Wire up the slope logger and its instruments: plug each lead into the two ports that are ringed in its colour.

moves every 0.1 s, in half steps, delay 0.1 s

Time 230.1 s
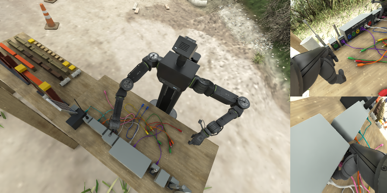C558 R461788338533593484422537551013t515521590i514557592m505537562r492534555l482533550e484712402 L606753316480597516562500579016t514480590i514441591m505463562r492466555l482467550e691706371

hold
Rt500501500i500497500
Rt500504500i500495500
hold
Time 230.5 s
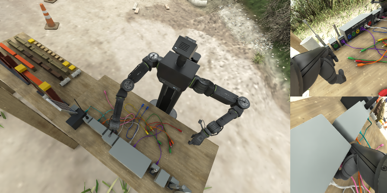C558 R461788338533593484422537551010t514523591i515554592m505537562r492534555l482533550e484712402 L606753316480597516562500579016t514480590i514441591m505463562r492466555l482467550e691706371

Ri501495500
Rt500498500i501495500
Ri501495500
Rt500500499i500499499
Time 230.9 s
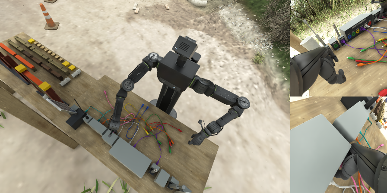C558 R461788338533593484422537551007t514523591i515549592m505537562r492534555l482533550e484712402 L606753316480597516562500579016t514480590i514441591m505463562r492466555l482467550e691706371

Rt501510496i501492495m500499499r500500499l500500499
Rt502519490i503484488m500500497r500500497l500500498
Rt503524486i505480485
R499498502m500500497l501500498
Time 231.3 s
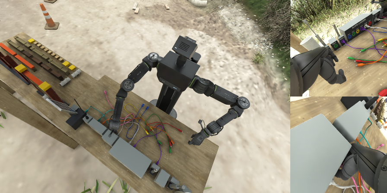C558 R461788338533593484422537551003t515526590i516547590m505537559r492534553l482533548e484712402 L606753316480597516562500579016t514480590i514441591m505463562r492466555l482467550e691706371

Rt503523486i504480486m500500498r500500498l501500498
Rt503523486m500500498r500500498
Rm500500498r500500498l500500498
Ri505480484m500500498r500500498l500500498
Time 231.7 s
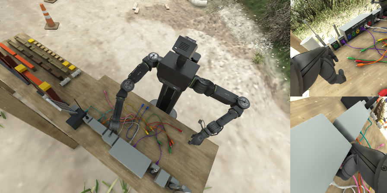C558 R461788338533593484422537551002t514528589i516546591m506538556r492534551l483533546e485712402 L606753316480597516562500579016t514480590i514441591m505463562r492466555l482467550e691706371

hold
Rt504521487m500500498r500500498l500501498
hold
hold
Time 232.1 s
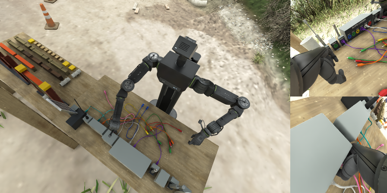C558 R461788338533593484422537551001t514529589i516546591m506538553r492533549l482534544e485712402 L606753316480597516562500579016t514480590i514441591m505463562r492466555l482467550e691706371

R499496504t504523487i505478483r499501499l500501499
hold
R500496506
R501494508
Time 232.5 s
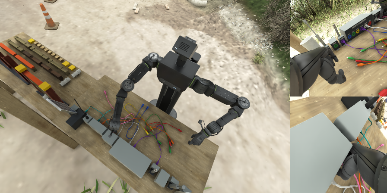C558 R461789337533593484422537551000t514530589i516544592m506539552r491534548l482534543e485712402 L606753316480597516562500579016t514480590i514441591m505463562r492466555l482467550e691706371

R502494510i505480481r500501499l500501500
R501494511
hold
Rt504521485m500499501r500501500
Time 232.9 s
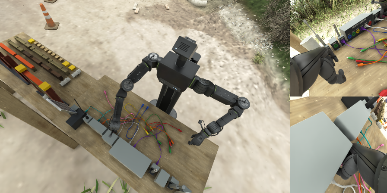C558 R462789338534593484422537551000t514531590i516542592m506539551r492535547l482535543e484711402 L606753316480597516562500579016t514480590i514441591m505463562r492466555l482467550e691706371

hold
hold
R499494507t504525483i505480480
hold
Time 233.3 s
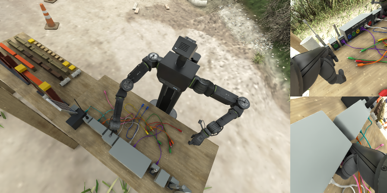C558 R462789338534593485422537551000t515531590i516541592m506539551r492536547l482535543e483711403 L606753316480597516562500579016t514480590i514441591m505463562r492466555l482467550e691706371

hold
Rt504526481i505480478
hold
hold
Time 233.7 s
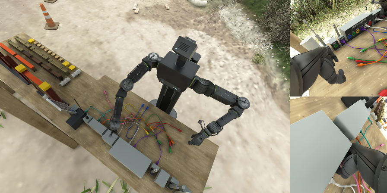C558 R462789338534593485422537551000t515533591i516540592m506539551r492536547l482535543e483711403 L606753316480597516562500579016t514480590i514441591m505463562r492466555l482467550e691706371

R501494511
R504494514
R506494518
R507494519t500506497i500498497m500499505r500500502l500499502
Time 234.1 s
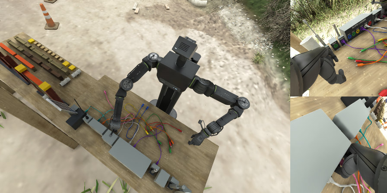C558 R463788339533593484422536551000t515534591i516540592m506539551r492536547l482535543e482710404 L606753316480597516562500579016t514480590i514441591m505463562r492466555l482467550e691706371

R509498521t500504498i500500498m500498506r500499503l501498503
R513500522t501508496i501496496m500498507r500499504l501498504
R514500523t503521484i504483485m500499504r500499502l500499502e481482518
R516498527t504526478i506477477m500500501r500500499l500501499e481480516
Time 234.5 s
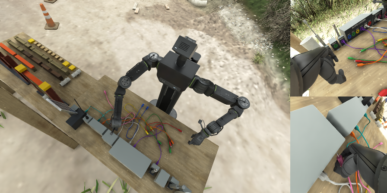C558 R464788342533593484422537551000t515534592i516542592m506537554r492535551l482533547e478708407 L606753316480597516562500579016t514480590i514441591m505463562r492466555l482467550e691706371

R513498525t501514490i502489491l500501498
R510498519t500507495i501495495m500499503
Rm500499504r500500501l500500501
Rt501514491i502489491
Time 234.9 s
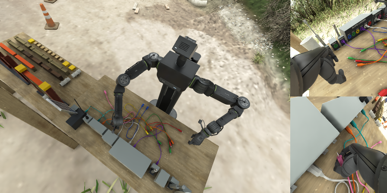C558 R466788345533593484422537551000t516534592i518542592m506537554r492535550l482534545e476706409 L606753316480597516562500579016t514480590i514441591m505463562r492466555l482467550e691706371

Rt502520485i502484486r499500500
Rt502519486i502485487m500500502r500501499l500500499
Rt501515490i502488490
Ri503488491r500500499
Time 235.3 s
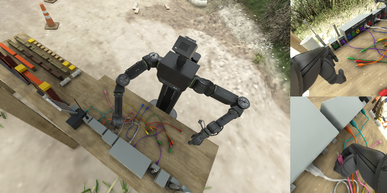C558 R466788345533593484422537551000t516534592i516542592m506538553r492535550l482534545e476706409 L606753316480597516562500579016t514480590i514441591m505463562r492466555l482467550e691706371

R500498503i503488490l501500500
hold
R506492511
R516484527502498501500
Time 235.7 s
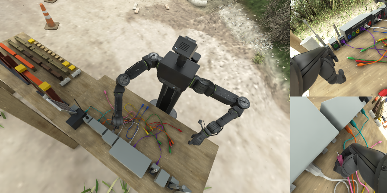C558 R466788345533593484422537551000t516534592i516542592m506538553r491535549l482534545e476706409 L606753316480597516562500579016t514480590i514441591m505463562r492466555l482467550e691706371

R524476542502488504500
R528476550502476510500
R528480553503464515500
R525486554503458521500
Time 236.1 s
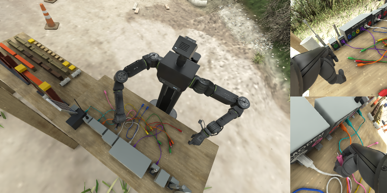C558 R470785352530594488416533544000t516534592i516542592m506538553r491535549l482534545e471700414 L606753316480597516562500579016t514480590i514441591m505463562r492466555l482467550e691706371

R522490554502454523500
R521494555500454521500e484462528
R518498558499454520500
R517500560497454521500
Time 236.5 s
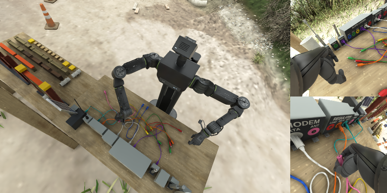C558 R473784360521598494405521521000t516534592i516542592m506538553r491535549l482534545e468694419 L606753316480597516562500579016t514480590i514441591m505463562r492466555l482467550e691706371

R517502560496454520500
R517506557494452522500
R515512556493454520500
R514520551491454519500e480516538
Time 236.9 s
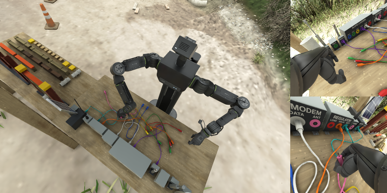C558 R475785369510599495401510495000t516534592i516542592m506538553r491535549l482534545e465692424 L606753316480597516562500579016t514480590i514441591m505463562r492466555l482467550e691706371

R513528543491458516500e480532538
R508536531492464512500e482542530 Le500496497
R506540518494474510500e489548522 Le500492497
R502542510e494548513
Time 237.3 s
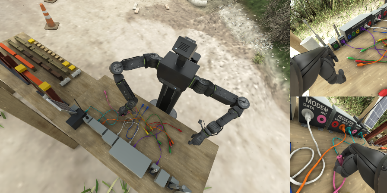C558 R476790374503600492403501475000t516534592i516542592m506538553r491535549l482534545e463697429 L606753316480597516562500579016t514480590i514441591m505463562r492466555l482467550e691706371

R500538506t501512491i503491492m500499503r500500501
Rt499501497i500503497m500500504r500499502l500500501
Rt498486499i498517499m500499505r500499504
Rt497481499i497521500m500499508r500500503l500499505
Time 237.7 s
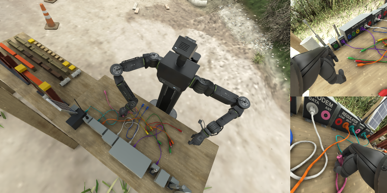C558 R476795375502600492404500472000t516531591i515548591m506538555r492534551l482534546e462702430 L606753316480597516562500579016t514480590i514441591m505463562r492466555l482467550e691705370

Rt498482499i498520500m500499508r500501503
Ri499509500r500500502l501499502
Rt500497500i500502500l500500501
hold
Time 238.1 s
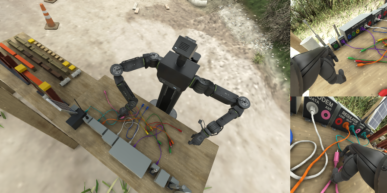C558 R476795375502600492404500472025t514514590i513565591m506537562r492534555l482533550e462702430 L606753316480597516562500579016t514480590i514441591m505463562r492466555l482467550e691706370

Rr500499501
hold
hold
hold
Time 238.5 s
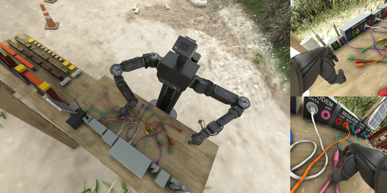C558 R476795375502600492404500472024t514514591i514564591m506537562r492533556l482533550e462702430 L606753316480597516562500579016t514480590i514441591m505463562r492466555l482467550e691706370

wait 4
R500496503
R500488503
R500476503
R500462503
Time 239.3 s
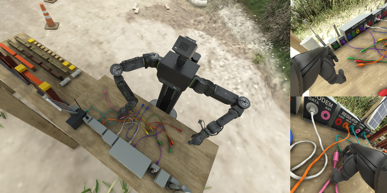C558 R476793375502600492404500472024t514514591i514564591m506537562r492533556l482533550e462701430 L606753316480597516562500579016t514480590i514441591m505463562r492466555l482467550e691706370

R502450501
R500440500
R499442502e497462513
R499450502
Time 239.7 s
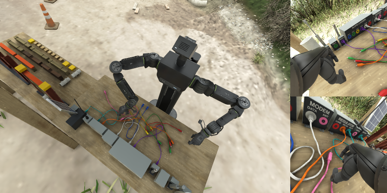C558 R476785375502600491404500472024t514514591i514564591m506537562r492533556l482533550e461696433 L606753316480597516562500579016t514480590i514441591m505463562r492466555l482467550e691705370

R500464503
R500478503
hold
hold
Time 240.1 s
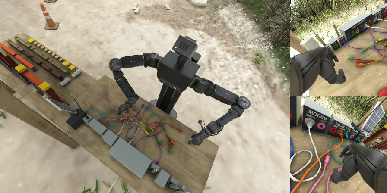C558 R476780375502600491404500472024t514514591i514564591m506537562r492533556l482533550e461693434 L606753316480597516562500579016t514480590i514441591m505463562r492466555l482467550e691705370

hold
hold
R495490515498492499500t500504500i500495500 L504504495500492500500
R488480529497484497500 L508510488500482500500e500506500
R481466550494472498500e476494604 L513518479502470501500e500508500
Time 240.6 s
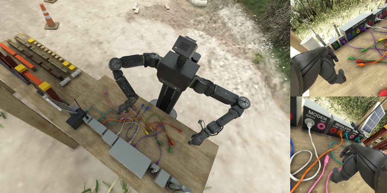C558 R476779376503600491405500469020t514517591i514561591m506537562r492533556l482533550e460692437 L607754315479597516559500581016t514480590i514441591m505463562r492466555l482467550e691705370

R473456564493464496500t500502500i500498500e474506652 L517522475500460503500
R471450573491460495500e483522681 L519524469500454503500
R470448577491458495500t500502500e499534700 L520526467500450503500
R469448579491456495500t500503498i501495498m500500499r500500499l501500499e519540701 L520528465500448503500
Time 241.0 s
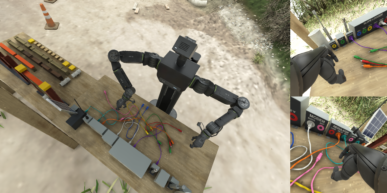C558 R472772386508599489413501451016t514519591i514559591m506537562r492533556l482533550e456694463 L609758310475596511539500592016t514480590i514441591m505463562r492466555l482467550e691707371

R467446577491456495500t500501500i500500501m499500500r500501500l501500500e541538694 L521530463500448503500
R467446577491454495500i500501500 L521530463500450503500
R467446577491456495500 L521530463500450503500e488488474
R470446577491456495500i500501500 L521528463497450503500e485482468
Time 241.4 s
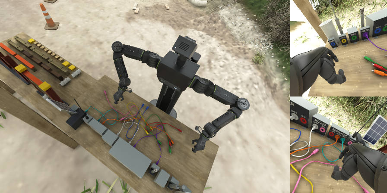C558 R467764398514598487428501431015t514520591i514559591m505537562r492534556l482533550e463700492 L612763304471596504513499599016t514480590i514441591m505463562r492466555l482467550e690707368

R469446576492456493500 L521528463497448503500e483478464
R472452569492460493500 L521530463497448503500
R477458557494466495500m501500500e551516563 L521530463499448504500
R483468544495474496500 L521530463500450503500
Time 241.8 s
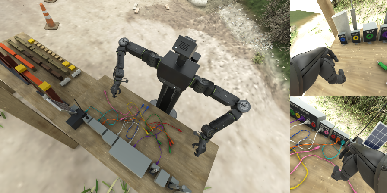C558 R462756409520597487444500417015t514520591i514559592m505537562r492534556l482533550e474705509 L616768298470595495485500599016t514480590i514441591m505463562r492466555l482467550e687704362

R488476532497480497500 L521530463500450503500
R493486520 L521530463499450502500
L520528465497448503500
L520528465497448503500
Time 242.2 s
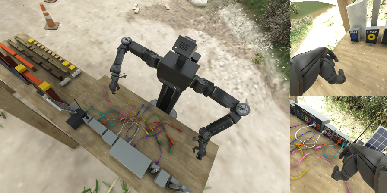C558 R460753413522597487451500413015t514520591i514559592m506537562r492534556l482533550e477705512 L619773292471595487459500591016t514480590i514441591m505463562r492466555l482467550e682702355

L520528465497450503500
L519526469499456502500
Re501500498 L517522475499462502500e468504467
L511516481499470502500
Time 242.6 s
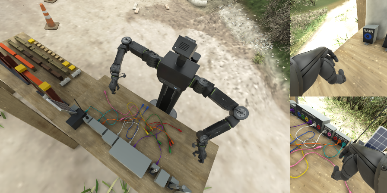C558 R460753413522597487452500413015t514520591i514559592m506537562r492534556l482533550e477705512 L622777286474594479437500578016t514480590i514441591m505463562r492466555l482467550e677702349

L509512487499478502500
hold
hold
L503500500
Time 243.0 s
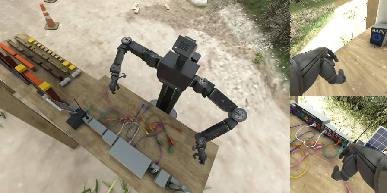C558 R460753413522597487451500413015t514520591i514559592m506537562r492534556l482533550e477705512 L623779284475594476430500571016t514480590i514441591m505463562r492466555l482467550e674702347

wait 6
L503500500
hold
hold
L502498501
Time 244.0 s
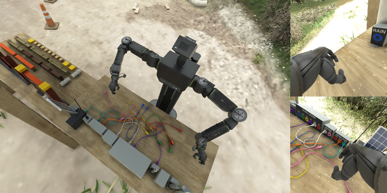C558 R460753413522597487452500413015t514520591i514559592m506537562r492534556l482533550e477705512 L624779284475594476430500571016t514480590i514441591m505463562r492466555l482467550e674702347

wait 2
B500498500
B500494499
B500487497
R499500504 B500479496
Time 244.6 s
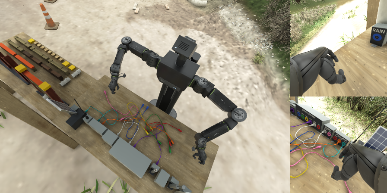C558 R459753414522597488451500413015t514520591i514559592m506537562r492534556l482533550e475705514 L622779284475594476430499572016t514480590i514441591m505463562r492466555l482467550e672702348

B500471495
B500464494
B500458493
B500452492
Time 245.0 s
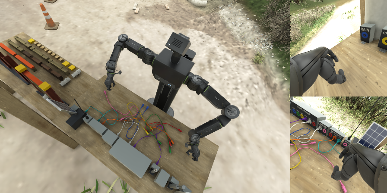C558 R446753425522597487450500414015t514520591i514559592m506537562r492534556l482533550e465705524 L607779292475594477431500573016t514480590i514441591m505463562r492466555l482467550e659702354

B500447491
B500442490
B500438489
B500434489
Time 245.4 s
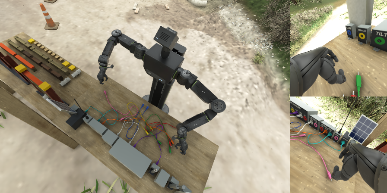C558 R426753441522597486447500415015t514520591i514559592m506537562r492534556l482533550e448705540 L583779304474594477433499575016t514480590i514441591m505463562r492466555l482467550e637702365

B500431488
R500500503 B499428488
B499427487
B499427488
